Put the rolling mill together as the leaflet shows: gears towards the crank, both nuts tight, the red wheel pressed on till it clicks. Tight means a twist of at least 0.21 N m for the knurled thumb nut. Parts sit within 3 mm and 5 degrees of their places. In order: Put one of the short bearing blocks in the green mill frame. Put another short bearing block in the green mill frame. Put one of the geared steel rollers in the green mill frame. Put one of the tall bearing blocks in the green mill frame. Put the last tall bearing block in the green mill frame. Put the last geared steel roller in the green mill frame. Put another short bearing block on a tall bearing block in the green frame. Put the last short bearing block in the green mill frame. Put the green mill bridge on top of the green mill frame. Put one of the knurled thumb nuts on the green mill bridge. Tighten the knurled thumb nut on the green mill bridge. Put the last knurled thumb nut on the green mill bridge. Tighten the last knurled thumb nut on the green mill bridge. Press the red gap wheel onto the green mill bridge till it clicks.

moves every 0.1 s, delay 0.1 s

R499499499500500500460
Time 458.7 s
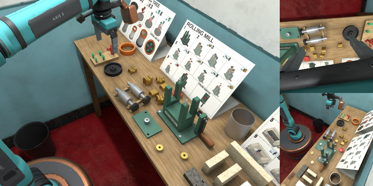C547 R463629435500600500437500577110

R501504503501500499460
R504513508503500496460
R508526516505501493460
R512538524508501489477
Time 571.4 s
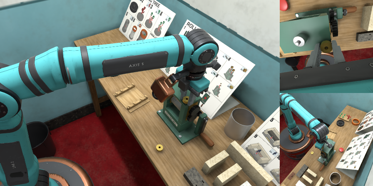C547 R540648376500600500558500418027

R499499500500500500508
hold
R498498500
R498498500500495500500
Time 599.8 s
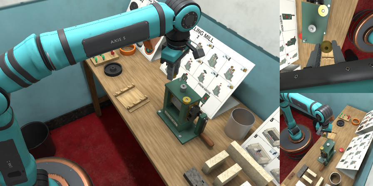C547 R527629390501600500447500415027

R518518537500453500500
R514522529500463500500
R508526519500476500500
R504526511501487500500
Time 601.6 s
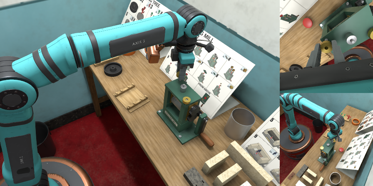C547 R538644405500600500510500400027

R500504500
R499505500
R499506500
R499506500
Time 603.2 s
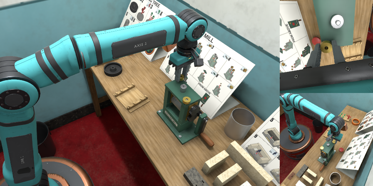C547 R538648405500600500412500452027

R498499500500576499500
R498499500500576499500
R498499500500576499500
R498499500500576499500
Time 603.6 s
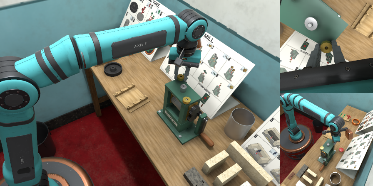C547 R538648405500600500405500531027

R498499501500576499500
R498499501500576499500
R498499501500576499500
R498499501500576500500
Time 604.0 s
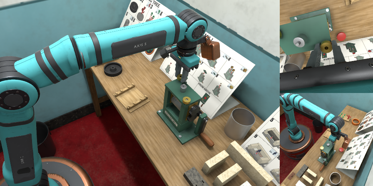C547 R538648405500600500458500591027

R499499500500576500500
R499499500500576500500
R499499500500576500500
R499499500500576500500
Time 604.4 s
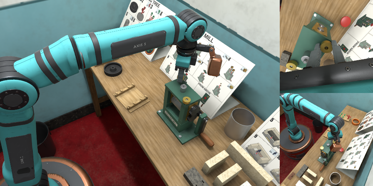C547 R538648405500600500538500592027

R499499500500576500500
R499499500500576500500
R499499500500576500500
R499499500500576500500
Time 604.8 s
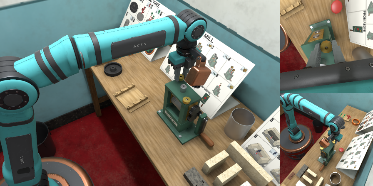C547 R538648405500600500594500535027

R499499500500576500500
R499499500500575500500
R499499500500559500500
R499499500500537500500
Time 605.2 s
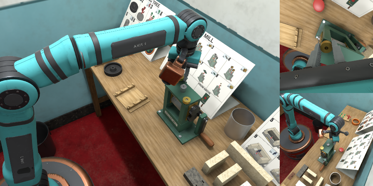C547 R538648405500600500590500455027

hold
hold
hold
hold
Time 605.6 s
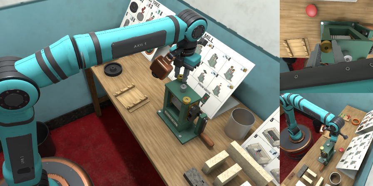C547 R538648405500600500571500429027

R499499500500500500514
R499499500500500500508
hold
hold
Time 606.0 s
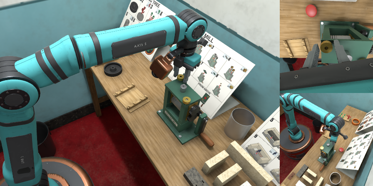C547 R539648405500600500571500429037

hold
R498498500500484500500
R498498500500462500500
R498498500500441500500
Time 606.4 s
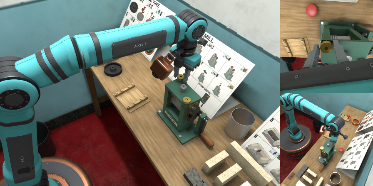C547 R539648405500600500575500434035

R498499500500430500500
R498499500500426500500
R498499500500425500500
R499498500500424500500
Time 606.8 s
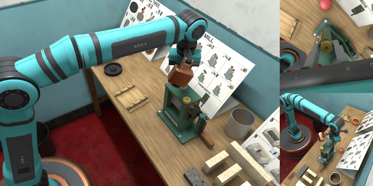C547 R538648405500600500600500501035

R499498500500424499500
R499499499500424499500
R498499499500424499500
R498499499500424500500
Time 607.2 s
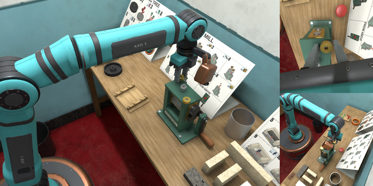C547 R538648405500600500567500574035

R499498500500424500500
R499498500500424500500
R499498500500425500500
R499499500500425500500
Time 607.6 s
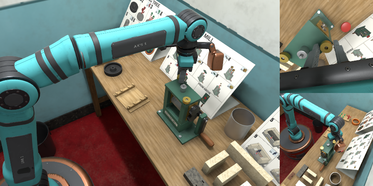C547 R538648405500600499491501600035

R499499500500425500500
R499499500500424500500
R499499500500424500500
R498498500500424500500
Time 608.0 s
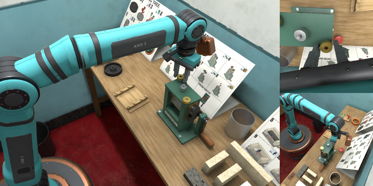C547 R538648405500600499422501562035

R499498500500424500500
R499498500500424501500
R499499499500424501500
R499499499500424501500
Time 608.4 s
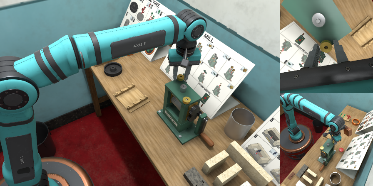C547 R538648405501600499401500485035

R499499500500425500500
R498498500500425500500
R498499500500425500500
R498499500500424500500
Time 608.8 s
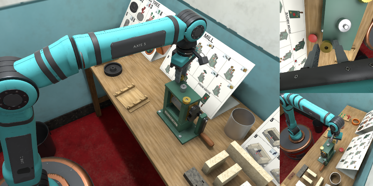C547 R538648405501600500443500418035

R499499500499434500500
R499498500499456500500
hold
hold
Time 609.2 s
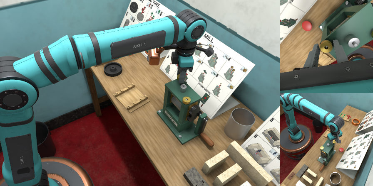C547 R538648405501600500506500400035

R499499500500498500500
hold
hold
hold
R499498500500500500465
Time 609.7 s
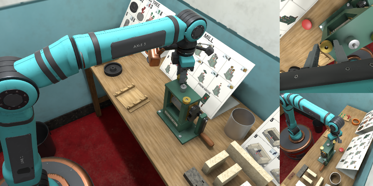C547 R538648405500600500510500400035

hold
hold
hold
R499499500500510500500
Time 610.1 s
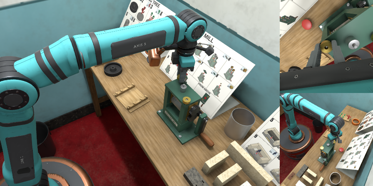C547 R538648405500600500510500400027

R499499500500532500500
R498499500500553500500
R498499500500568500500
R498499500500573500500
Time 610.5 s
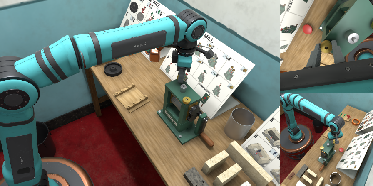C547 R538648405500600500476500403026

R498499500500575500500
R498499500500575499500
R498499500500576499500
R498499500500576499500
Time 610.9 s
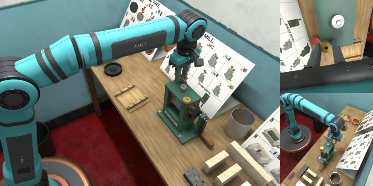C547 R538648405500600500413500450026

R498499500501576499500
R498499500501576499500
R498499500500576499500
R498499500500576500500
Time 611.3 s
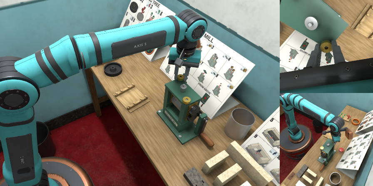C547 R538648405500600500405500530026

R498499500500576500500
R498499500500576500500
R498499500500575500500
R498499500500575500500
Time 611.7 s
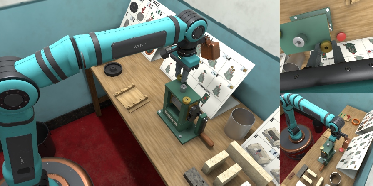C547 R538648405500600500457500590026

R498499500500575500500
R498499500500576500500
R498499500500576500500
R498499500500576500500
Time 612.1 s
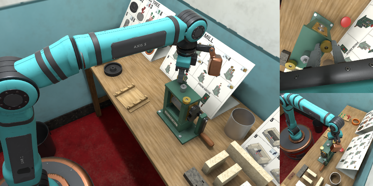C547 R538648405500600500536500593026

R498499500500576500500
R498499500500576500500
R498499500500576500500
R498499500500576500500
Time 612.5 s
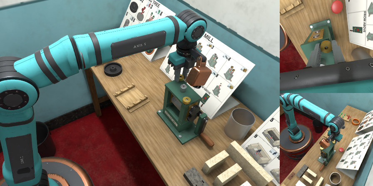C547 R538648405500600500593500537026

R498499500500576500500
R498499500500576500500
R498499500500570500500
R498499500500551500500
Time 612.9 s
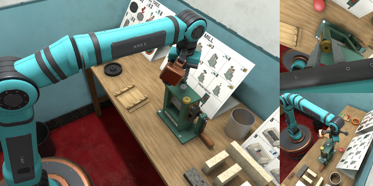C547 R538648405500600500590500457026

hold
hold
hold
hold
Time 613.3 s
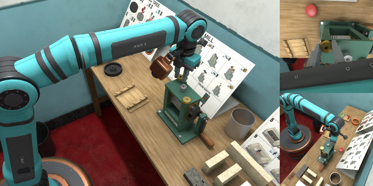C547 R538648405500600500571500429026

hold
R498499500500500500515
R498499500500500500509
hold
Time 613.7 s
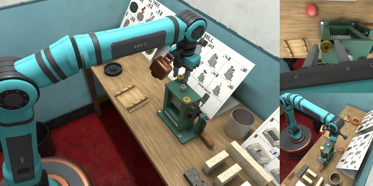C547 R538648405500600500570500429041

hold
R499498500500494500500
R499498500500475500500
R499498500500453500500
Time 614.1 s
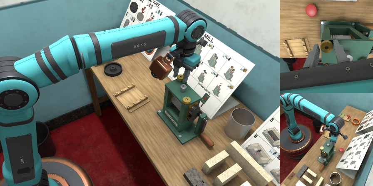C547 R538648405500600500572500431035

R499499500500435500500
R499499500500427500500
R499499500500425500500
R499499500500424500500
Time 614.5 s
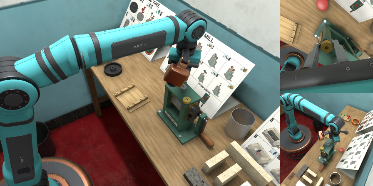C547 R538648405500600500599500489035

R499499500500424500500
R499498500500424500500
R499498500500424499500
R498498500500425499500
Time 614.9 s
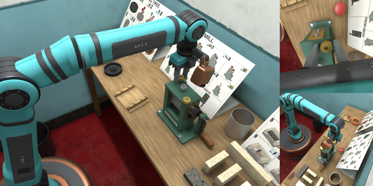C547 R538648405499600500576501565035

R498499500500425499500
R498499500500424500500
R499499500500424500500
R499499499500424500500
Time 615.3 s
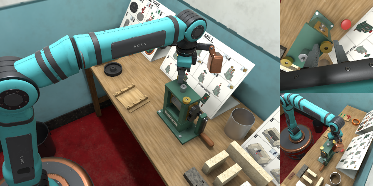C547 R538648405500600499504501600035

R499498499500424500500
R499498499500424500500
R499498500500424500500
R499499500500425500500
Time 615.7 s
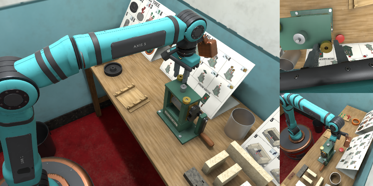C547 R538648405500600499429501571035

R499499500500425500500
R498499500500424501500
R498498500500424501500
R499498500500424501500
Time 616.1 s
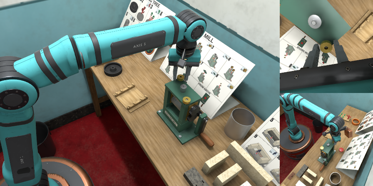C547 R538648405501600500400501497035

R499499500500424500500
R499499500500424500500
R499499500500424500500
R499498500500425500500
